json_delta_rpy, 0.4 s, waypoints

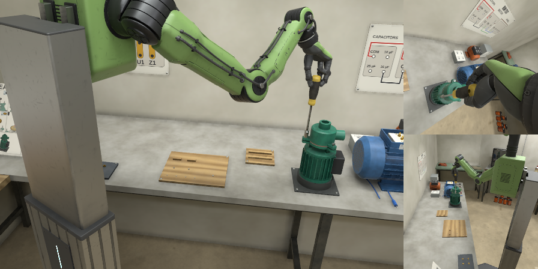R 611 -394 384, -19 -16 -97, 90 -42 -11, 26, tips 13 26 125, 25 68 126, 6 67 125, -10 42 57. Base. Camera -530 -760 767, 72 52 -46, 60 -80 2

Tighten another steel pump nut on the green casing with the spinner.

{"arm": {"position": {"x": -0.8, "y": 0.8, "z": 0.4}, "rotation": {"roll": -5.0, "pitch": -1.6, "yaw": 7.2}, "grip": 0.37, "thumb": {"thumb_x": -0.9, "thumb_y": -4.7, "thumb_z": 0.2}, "index": {"index_x": 0.2, "index_y": 3.8, "index_z": 0.0}, "middle": {"middle_x": 0.0, "middle_y": 3.9, "middle_z": 0.2}, "ring": {"ring_x": 0.0, "ring_y": -0.8, "ring_z": 1.2}}}
